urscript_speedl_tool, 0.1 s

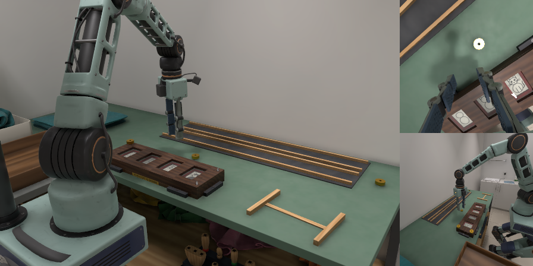R -95 414 1144, 0 100 1, 50 1 -87, 44. Base. Camera 512, -1 35 94, 100 3 0

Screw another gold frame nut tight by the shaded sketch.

speedl(in_tool([0.095, 0.135, 0.058, -0.03, 0.02, -1.50]), a=5)
rq_move(174)
set_base([0.000, 0.000, 0.00])
